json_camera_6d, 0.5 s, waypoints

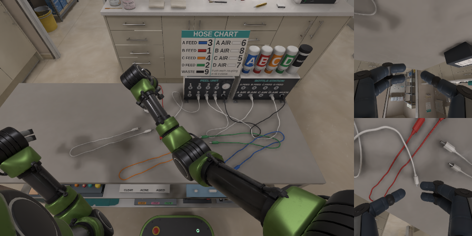R -133 -75 831, -11 51 85, -59 65 -47, 27, tips 0 -23 130, 12 21 131, -12 21 130. L -581 74 628, -33 -8 94, -91 30 -29, 27, tips 0 23 130, 12 -21 131, -12 -21 131. Base. Head 0 54. Camera 1566, 0 -58 -82
{"right": {"position": [-0.133, -0.075, 0.831], "rotation": [0.797, 0.557, -0.233, -0.594, 0.655, -0.468], "gripper": 0.027, "thumb": [0.000, -0.023, 0.130], "index": [0.012, 0.021, 0.131], "middle": [-0.012, 0.021, 0.130]}, "left": {"position": [-0.581, 0.074, 0.628], "rotation": [0.264, 0.949, 0.173, -0.908, 0.305, -0.289], "gripper": 0.027, "thumb": [0.000, 0.023, 0.130], "index": [0.012, -0.021, 0.131], "middle": [-0.012, -0.021, 0.131]}, "base": [0.000, 0.000, 0.000], "head": [-0.002, 0.950]}

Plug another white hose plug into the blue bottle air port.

{"right": {"position": [-0.156, -0.051, 0.876], "rotation": [0.853, 0.476, -0.216, -0.515, 0.696, -0.501], "gripper": 0.027, "thumb": [0.000, -0.023, 0.130], "index": [0.012, 0.022, 0.131], "middle": [-0.012, 0.022, 0.131]}, "left": {"position": [-0.581, 0.074, 0.628], "rotation": [0.269, 0.948, 0.172, -0.907, 0.310, -0.285], "gripper": 0.027, "thumb": [0.000, 0.023, 0.130], "index": [0.012, -0.021, 0.131], "middle": [-0.012, -0.021, 0.131]}, "base": [0.000, 0.000, 0.000], "head": [0.001, 0.950]}
